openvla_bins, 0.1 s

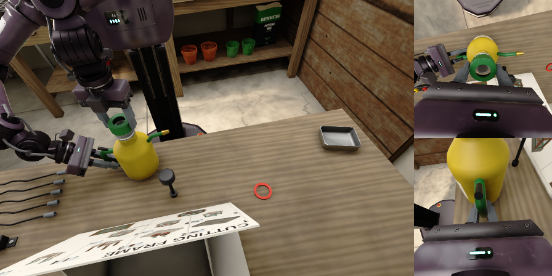R -291 77 681, 82 27 51, 15 75 -64, 16. L -227 -40 563, 7 64 77, 99 2 -11, 59. Base. Camera 1375, -6 -64 -76

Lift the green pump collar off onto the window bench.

128 128 128 128 128 128 0 133 121 120 128 134 135 113 128 128 128
